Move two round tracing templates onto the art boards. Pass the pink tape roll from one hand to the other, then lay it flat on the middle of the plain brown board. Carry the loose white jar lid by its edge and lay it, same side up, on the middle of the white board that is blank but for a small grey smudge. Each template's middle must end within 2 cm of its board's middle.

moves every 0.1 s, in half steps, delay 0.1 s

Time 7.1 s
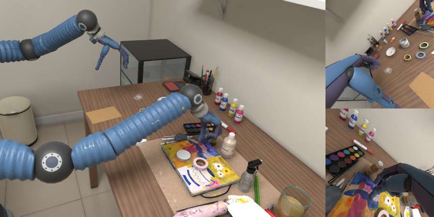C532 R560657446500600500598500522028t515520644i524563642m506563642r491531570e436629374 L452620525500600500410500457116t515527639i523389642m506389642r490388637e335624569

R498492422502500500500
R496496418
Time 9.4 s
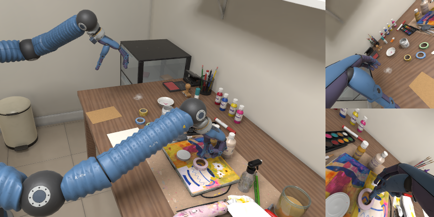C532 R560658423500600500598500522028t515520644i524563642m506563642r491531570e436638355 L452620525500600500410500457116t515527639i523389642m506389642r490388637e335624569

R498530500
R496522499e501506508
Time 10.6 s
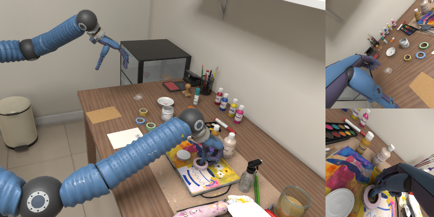C532 R560667423500600500598500522017t515526644i524557642m506557642r491531570e435641353 L452620525500600500410500457116t515527639i523389642m506389642r490388637e335624569

Rt500504500i500495500m500495500
Rt500499500i500498500m501500500
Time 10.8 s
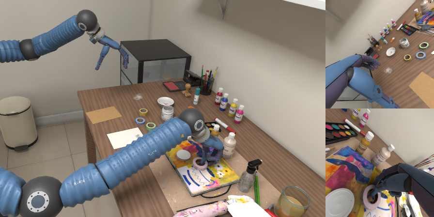C532 R560667423500600500598500522012t515528644i524554642m506555642r491531570e435641353 L452620525500600500410500457116t515527639i523389642m506389642r490388637e335624569

Rt500505500i499498499m500498499r500500499
Rt501513499i499496497m500496497r500500496
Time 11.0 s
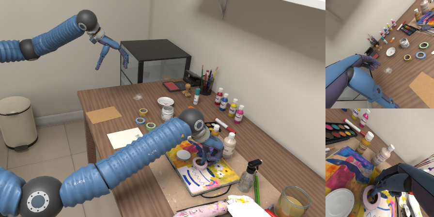C532 R560666423500600500598500522012t515527644i524553643m506554642r491531570e435641353 L452620525500600500410500457116t515527639i523389642m506389642r490388637e335624569

Rt501518499i498494497m499493496
Rt501515499i499493497r500500496
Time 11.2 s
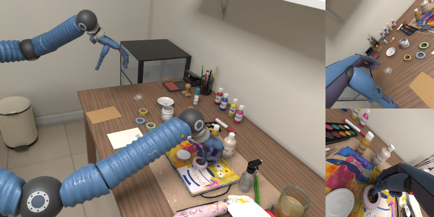C532 R560667423500600500598500522008t515530644i524554642m506553642r491532568e435641353 L452620525500600500410500457116t515527639i523389642m506389642r490388637e335624569

R498496500t501515499i498490497m500491497r500501496
hold
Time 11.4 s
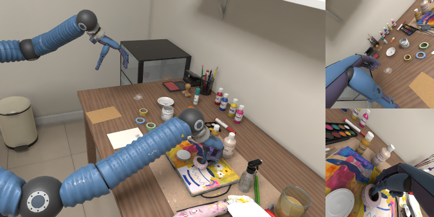C532 R560666423500600500598500522007t515532644i524554642m506553642r491532566e435641353 L452620525500600500410500457116t515527639i523389642m506389642r490388637e335624569

Rr500501497
Ri498490496m499492496r500501497
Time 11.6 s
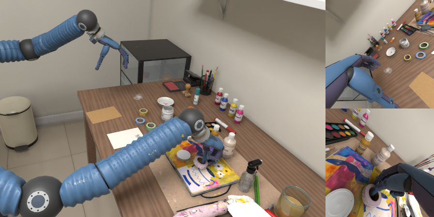C532 R560666423500600500598500522006t515532644i524553643m506553642r491532564e435641353 L452620525500600500410500457116t515527639i523389642m506389642r490388637e335624569

R496484501 L501496496498500502500t500497501i500504500m500503500r500503500
R494462501r500501497 L506498487491498505500t500494502i500507500m500507500r500507500
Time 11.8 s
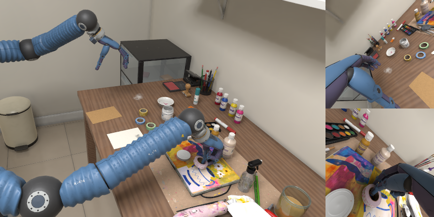C532 R560666423500600500598500522006t515532644i524553643m506553642r491533561e435641353 L452620525500600500410500457116t515527639i523389642m506389642r490389637e335624569

R488436500501498496500 L514498476486498510500t500491502i500509500m500510500r500510500
R480420500506492489500r499501498 L518500467481498515500t500490501i500510500m500511500r500510500
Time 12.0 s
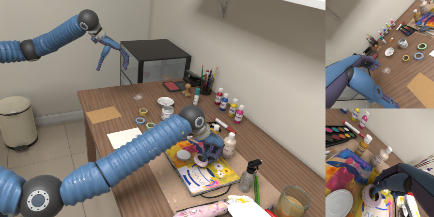C532 R559662423500600500598500522006t515532644i524553643m506553642r491534560e435640353 L453620523497600496410496457113t515522640i523395642m506394642r490394637e336624568

R467416500510486479500 L523500459476498518500t500492503i500510500m500510500r500510500
R458418499513482474500r500502499 L526500456474496520500t499492501i500510500m500510500r500510500
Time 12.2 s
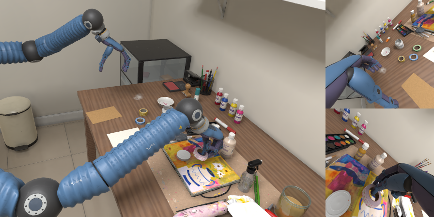C532 R558656423504600502597496524006t515532644i524553643m506553642r491534559e435639350 L455620520493599491410490457102t515517641i523400642m506400642r490399637e340624564

R445424502515480470500 L526502454472496519500t500489500i500510500m500510500r500511500
R438428505515480470500 L524502456472496519500t500495498i500511500m500511500r500511500
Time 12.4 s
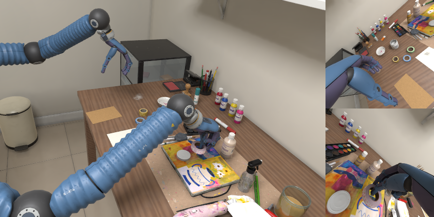C532 R553645424515598508593483532006t515532644i524553643m506553642r491536558e434643343 L458621514484596479413476457087t515510643i523408642m506408642r490407637e345624560

R430434506515480470500e476538431 L524502456472496519500t500496499i500511500m500511500r500511500e542494457
R426438507515478470500 L524502456474496520500t500495500i500511500m500511500r500510500e537478466
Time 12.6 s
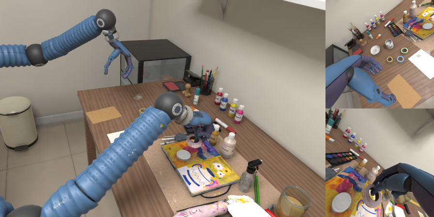C532 R547638425526596515588471537006t515532644i524553643m506553642r491536558e431647335 L461621508477592468416465459076t515506642i523415642m506415642r490415637e350625555

R422446504515478470500 L524502456474496520500i500510500m500510500r500510500e535480464
R420452506515478470500 L522504455472496519500t500492500i500510500m500510500r500510500e535488462
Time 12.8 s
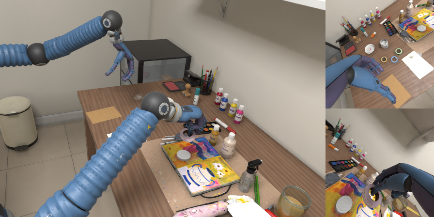C532 R540632426535591522581459542006t515532644i524553643m506553642r491536558e429651327 L463622503471587460419455462067t515504643i523423642m506423642r490422637e354622552

R417456508515478470500 L522502455473496517500t500493501i500510500m500510500r500511500e533484463
R413460509515478470500 L520504455473496517500t500492501i500511500m500511500r500511500e531488463
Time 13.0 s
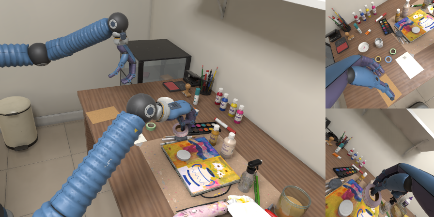C532 R532627426543585530572448545006t515532644i524553643m506553642r491536558e425655320 L466622497465580451423446466056t515500643i523429642m506429642r490428637e357621548

R413462509515478470500 L521500453472496519500t500490501i500505500m500505500r500505500e534490455
R413468509515478472500 L519502453474496520500t500490501i500504500m500504500r500504500e532490457
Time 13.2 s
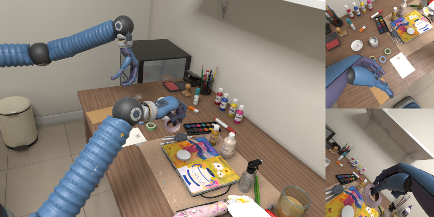C532 R524623428549578538563438547006t515532644i524553643m506553642r491536558e421659314 L468622492461572442428437471043t515494644i523436642m506436642r490436637e360619545

R413474507515478472500 L519504453474496520500t500489501e530486459
R413474509515480470500 L516502454472496519500t500489500e527486462
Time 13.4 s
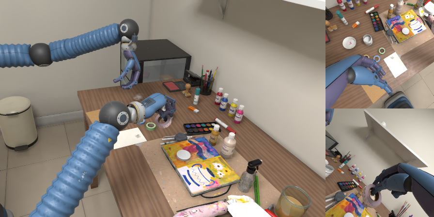C532 R515620429554571545552430548006t515532644i524553643m506553642r491536558e417662308 L470622486457563436433430476035t515488644i523437642m506437642r490437637e363618541

R411474509518480469500 L515502452472496519500t500491501i499506498m500503499e527488460
R413478511515478470500 L515504452472496519500t499500500i500501500m500501500e525492460
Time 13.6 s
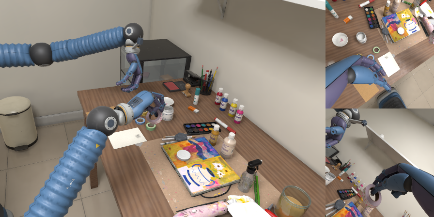C532 R506617430558562553540422547006t515532644i524553643m506553642r491536558e413666303 L472622481453552429439423483027t515480644i523438642m506438642r490438637e365616537

R415476511515478470500 L513500449472496519500t499500500i500499500e526492458
R414476513515478470500 L511500449474496518500t500500499m500499500e523496459
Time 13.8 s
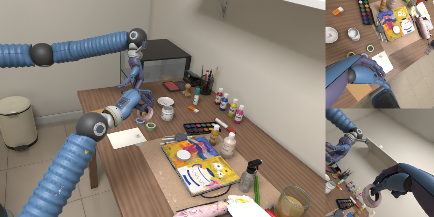C532 R497614431560552561528416546006t515532644i524553643m506553642r491536558e409669299 L474622475451541424445417491025t515480645i523441642m506440642r490438637e368615534

R414478515515478470500 L507500448474496518500m500499500e526506458
R416478518515478470500 L505500448472496519500e522518455
